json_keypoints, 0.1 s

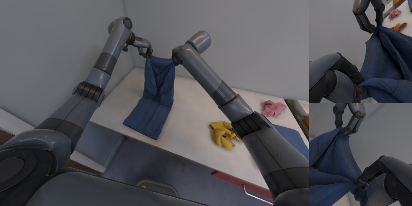R 732 -1 1136, 34 -5 -94, 78 57 25, 0, tips 18 45 120, 25 61 125, 6 61 126, -13 54 121. L 776 197 1136, 33 -7 -94, -44 87 -22, 0, tips 18 -45 121, 25 -60 125, 6 -59 125, -13 -52 121. Base. Head 11 49. Camera 127 16 1451, 65 13 -75, 20 -98 0
{"right": {"points": [690.4, 5.9, 1248.1, 723.7, -6.3, 1133.0, 739.4, 5.0, 1138.1], "thumb": [17.9, 44.7, 120.4], "index": [24.8, 61.0, 124.9], "middle": [5.6, 61.3, 125.7], "ring": [-13.2, 53.5, 120.9]}, "left": {"points": [735.9, 206.3, 1249.2, 771.3, 206.2, 1134.2, 780.1, 188.8, 1138.6], "thumb": [17.8, -45.3, 120.5], "index": [24.6, -59.7, 125.3], "middle": [5.6, -58.6, 124.8], "ring": [-13.0, -51.9, 121.3]}, "base": [0.0, 0.0, 0.000], "head": [0.200, 0.851]}

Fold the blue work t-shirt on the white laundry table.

{"right": {"points": [690.5, 5.9, 1248.4, 723.8, -6.2, 1133.3, 739.5, 5.1, 1138.3], "thumb": [21.8, 71.8, 105.2], "index": [22.8, 38.2, 114.9], "middle": [5.6, 47.4, 119.3], "ring": [-13.2, 53.5, 121.0]}, "left": {"points": [735.9, 206.0, 1249.4, 771.3, 206.0, 1134.4, 780.0, 188.5, 1138.8], "thumb": [22.4, -72.1, 105.4], "index": [22.7, -36.1, 115.0], "middle": [5.6, -47.6, 119.2], "ring": [-13.1, -51.9, 121.4]}}
